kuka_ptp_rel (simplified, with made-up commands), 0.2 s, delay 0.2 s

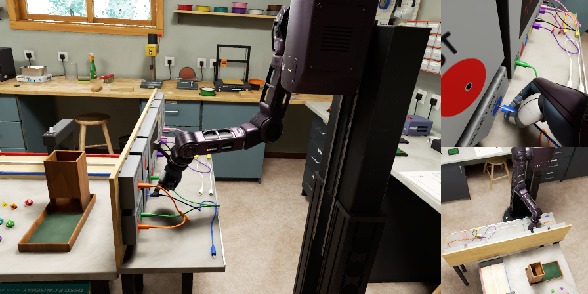R joints 4 -1 -17 84 -19 -71 128, 464 -98 79, 49 39 -78, -3 -89 -46, 3, tips 14 28 105, 13 49 106, 6 38 54, -8 35 48, -18 34 44. Torso joints 871. Base. Camera 360 808 611, -9 -92 -38, -100 8 6

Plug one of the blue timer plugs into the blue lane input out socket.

PTP_REL {A1 0.99, A2 0.06, A3 0.13, A4 -1.16, A5 0.59, A6 0.38, A7 -0.57}
GRIP(0.0)
